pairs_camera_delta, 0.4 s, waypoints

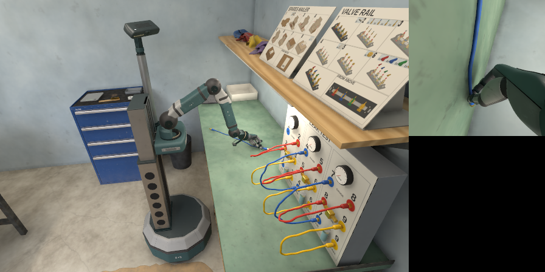R 402 76 1559, 70 70 -11, 56 -46 69, 0, tips 17 36 126, 18 53 126, 7 44 66. Base. Camera 909, -6 -85 -52

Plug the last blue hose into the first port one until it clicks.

position x=-76 y=-18 z=-39 rotation rx=-11.1 ry=-4.9 rz=-0.8 grip=+1 thumb thumb_x=+2 thumb_y=+32 thumb_z=-14 index index_x=+5 index_y=-29 index_z=-14 middle middle_x=+0 middle_y=+1 middle_z=-3 | base forward=+0 left=+0 turn_left=+0.0
